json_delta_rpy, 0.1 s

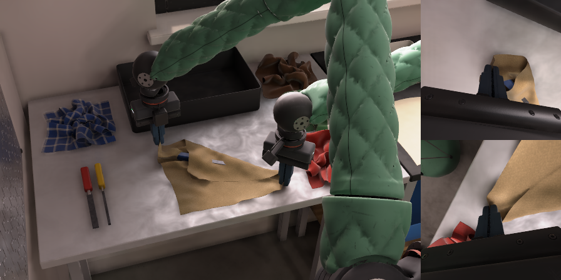R 538 258 18, 0 0 -100, 50 86 0, 2. L 674 559 55, 0 -1 -100, 30 -95 1, 2. Camera -356 519 943, 75 -7 -66, -9 -100 0

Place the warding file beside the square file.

{"right": {"grip": 0.00}, "left": {"position": {"x": -1.1, "y": -7.4, "z": 7.0}, "rotation": {"roll": 0.2, "pitch": -0.1, "yaw": 2.5}}}
